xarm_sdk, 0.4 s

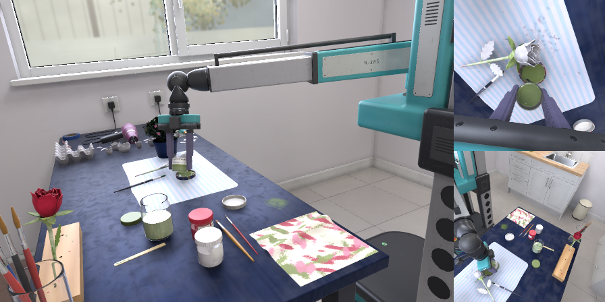R 328 789 51, -20 16 -97, -62 -79 0, 50. Camera -620 1025 410, 87 -37 -32, -41 -91 -8
arm.set_servo_cartesian([327.9, 789.3, 51.5, -179.9, 15.0, -38.1])
arm.set_gripper_position(333)

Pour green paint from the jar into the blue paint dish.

arm.set_servo_cartesian([323.0, 792.1, 51.7, -180.2, 29.5, -38.2])
arm.set_gripper_position(299)
